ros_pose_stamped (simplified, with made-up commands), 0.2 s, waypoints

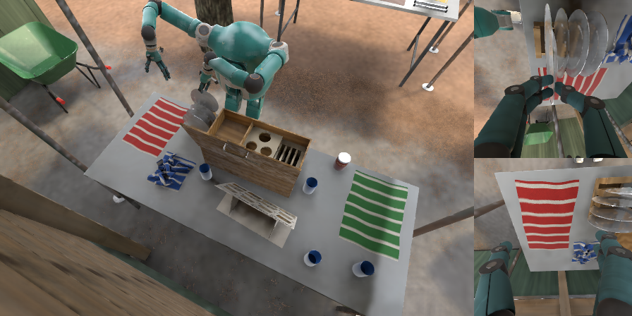R 341 -400 364, 19 -1 -98, 0 100 0, 126, tips 0 -75 146, 12 74 147, -12 74 147. L 291 -131 287, 16 -28 -95, 99 -1 17, 0, tips 0 9 144, 12 -6 146, -12 -6 146. Base. Camera 1177 551 1382, -43 -23 -87, -42 91 -3
right_pose: {position: {x: 0.3405, y: -0.4001, z: 0.3641}, orientation: {x: 0.002, y: 0.995, z: -0.002, w: 0.097}}
right_gripper: {position: 0.1261}
right_thumb: {thumb_x: 0.0000, thumb_y: -0.0749, thumb_z: 0.1456}
right_index: {index_x: 0.0115, index_y: 0.0737, index_z: 0.1467}
right_middle: {middle_x: -0.0115, middle_y: 0.0737, middle_z: 0.1467}
left_pose: {position: {x: 0.2912, y: -0.1307, z: 0.2875}, orientation: {x: 0.710, y: 0.685, z: -0.041, w: 0.157}}
left_gripper: {position: 0.0000}
left_thumb: {thumb_x: 0.0000, thumb_y: 0.0090, thumb_z: 0.1444}
left_index: {index_x: 0.0115, index_y: -0.0063, index_z: 0.1463}
left_middle: {middle_x: -0.0115, middle_y: -0.0061, middle_z: 0.1463}
base: {forward: 0.0000, left: 0.0000, turn_left: 0.000}

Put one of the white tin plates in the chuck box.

right_pose: {position: {x: 0.3404, y: -0.4002, z: 0.3646}, orientation: {x: 0.002, y: 0.995, z: 0.000, w: 0.100}}
left_pose: {position: {x: 0.2925, y: -0.1305, z: 0.3560}, orientation: {x: 0.709, y: 0.686, z: -0.044, w: 0.156}}
left_thumb: {thumb_x: 0.0000, thumb_y: -0.0168, thumb_z: 0.1286}
left_index: {index_x: 0.0115, index_y: 0.0150, index_z: 0.1349}
left_middle: {middle_x: -0.0115, middle_y: 0.0150, middle_z: 0.1350}
base: {forward: 0.0000, left: -0.0004, turn_left: 0.000}
